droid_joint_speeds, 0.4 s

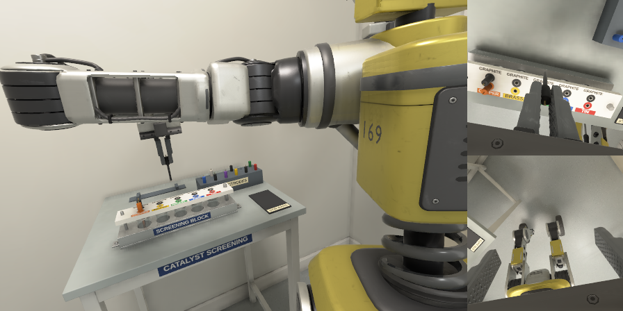R joints 136 33 -105 97 -51 97 -119, 384 -126 369, 0 0 -100, 0 -100 0, 110. L joints 77 116 -72 117 -82 93 34, 228 508 188, 1 0 -100, 53 -85 0, 11. Torso joints 440. Base. Camera -318 195 346, 94 19 -27, 17 -98 -11

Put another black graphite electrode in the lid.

[0.00, -0.01, 0.00, -0.01, 0.00, 0.01, 0.00, 0.00, 0.10, 0.50, -0.12, 0.15, 0.05, -0.03, -0.35, 0.93, -0.002, 0.000, 0.000, 0.000]
